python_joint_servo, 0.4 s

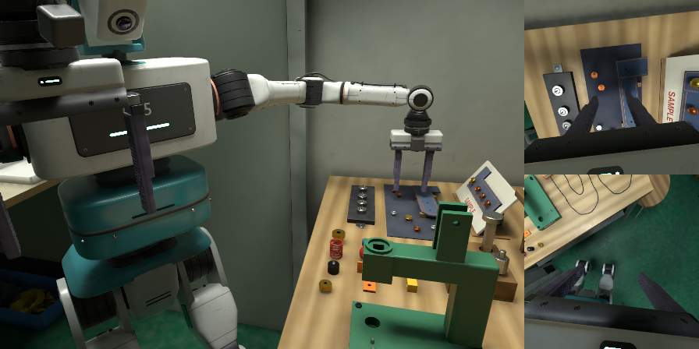R joints 124 38 -91 112 -57 98 -104, 349 -132 306, 0 0 -100, 0 -100 0, 128. L joints 112 108 -113 74 84 -87 -82, 220 718 50, 0 0 -100, 76 65 0, 64. Torso joints 320. Base. Camera 745 -165 485, -77 53 -37, 58 81 -5
right.servo_j([2.172, 0.662, -1.584, 1.952, -0.995, 1.715, -1.811])
right.gripper.move(0.128)
left.servo_j([1.963, 1.893, -1.964, 1.297, 1.461, -1.523, -1.426])
left.gripper.move(0.064)
torso.move(0.320)
base.move(0.000, 0.000, 0.000)

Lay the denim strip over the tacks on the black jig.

left.servo_j([1.960, 1.725, -2.071, 1.101, 1.570, -1.435, -1.471])
